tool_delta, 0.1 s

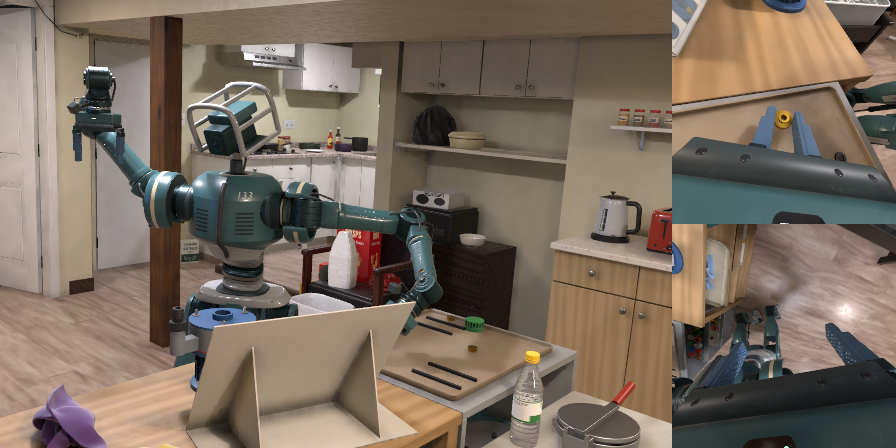R -627 185 1812, 0 100 0, -98 0 20, 110. L 118 607 1654, -72 63 -30, -37 1 93, 24. Base. Camera 652, 1 18 98, 100 -5 0

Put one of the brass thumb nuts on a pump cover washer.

R500500500 L498501490499483500490 B500500500
